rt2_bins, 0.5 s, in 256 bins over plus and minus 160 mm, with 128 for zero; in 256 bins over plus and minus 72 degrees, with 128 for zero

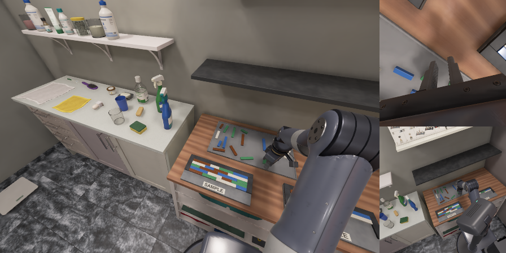R 548 -27 882, 0 -1 -100, -83 55 0, 22. Base. Camera 17 187 1535, 67 29 -69, 40 -92 0

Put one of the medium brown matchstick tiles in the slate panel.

0 158 216 124 128 128 109 204 128 128 128
